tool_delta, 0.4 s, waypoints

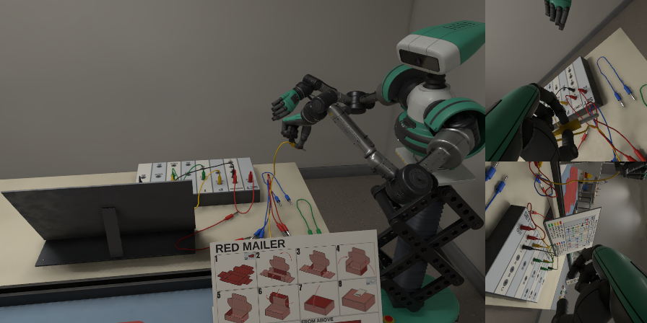R 120 663 1599, -81 58 13, -18 -3 -98, 18, tips 17 24 107, 17 70 108, 6 43 74, -10 40 66, -21 39 59. L 166 617 1233, -24 97 -8, 35 1 -94, 2, tips 18 -34 107, 19 -56 108, 7 -45 62, -10 -43 56, -22 -42 50. Base. Camera 924, 0 48 88, 100 0 0

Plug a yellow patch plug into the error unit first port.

R558580473472497483499t500500500i499500500m500500500r500500500l500500500 L488500452504473509498t501491495i501509495m500500500r500500501l501501501 B500500500
